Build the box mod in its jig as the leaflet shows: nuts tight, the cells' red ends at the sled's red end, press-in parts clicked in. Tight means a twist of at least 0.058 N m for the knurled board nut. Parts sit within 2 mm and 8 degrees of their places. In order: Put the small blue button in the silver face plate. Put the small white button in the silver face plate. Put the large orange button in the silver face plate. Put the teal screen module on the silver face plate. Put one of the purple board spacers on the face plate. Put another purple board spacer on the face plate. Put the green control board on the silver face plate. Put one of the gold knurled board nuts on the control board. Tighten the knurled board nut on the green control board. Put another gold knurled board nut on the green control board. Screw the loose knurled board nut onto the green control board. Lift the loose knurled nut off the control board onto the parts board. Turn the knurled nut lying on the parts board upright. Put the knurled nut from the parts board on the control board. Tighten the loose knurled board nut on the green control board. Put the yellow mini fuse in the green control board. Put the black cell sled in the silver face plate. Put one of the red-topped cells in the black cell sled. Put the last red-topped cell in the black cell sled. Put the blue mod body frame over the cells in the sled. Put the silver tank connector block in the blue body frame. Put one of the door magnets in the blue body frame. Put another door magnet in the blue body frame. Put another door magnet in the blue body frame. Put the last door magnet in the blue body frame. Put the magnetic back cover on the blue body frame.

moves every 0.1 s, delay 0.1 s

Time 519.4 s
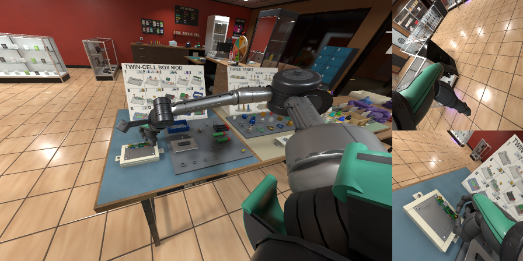C536 R460588347496600503438495578003t513534605i524559608m506544572r490541565l478540558e562521330 L366524246500600499595500470096t515512623i521394624m504394625r487393622l472396602e391525169 E460530

Rt499504500i501495499
Rt503506500i497494499
Rt504507499i495493499
Rt504504499i496496499
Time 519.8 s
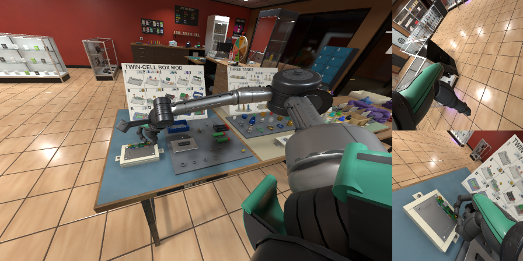C536 R460588347495600504438494578000t510538606i525554608m506544572r490541565l478540558e562521330 L366524246500600499595500470096t515512623i521394624m504394625r487393622l472396602e391525169 E460530

hold
Rt505503498
Ri498496497
Rt505503498i497496497
